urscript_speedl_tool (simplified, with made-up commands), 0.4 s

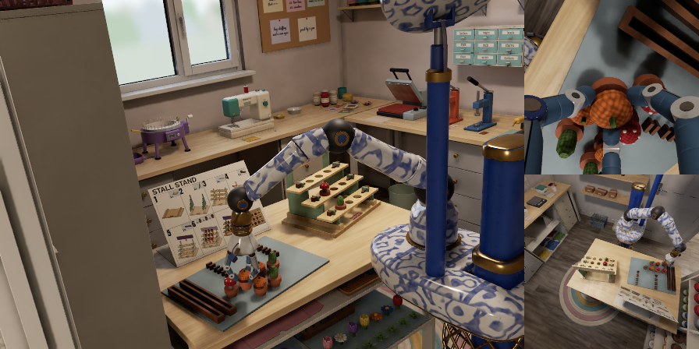R -131 765 1275, -7 100 5, -69 -8 72, 34, tips 0 -26 146, 21 12 146, -22 12 146. Base. Camera 1661, -3 33 94, 99 10 0

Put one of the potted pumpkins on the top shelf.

speedl(in_tool([-0.207, 0.124, -0.113, 0.04, -0.03, -0.03]), a=5)
rq_move(220)
set_thumb([0.000, 0.000, 0.000])
set_index([0.000, 0.000, 0.000])
set_middle([0.000, 0.000, 0.000])
set_base([0.000, 0.000, 0.000])
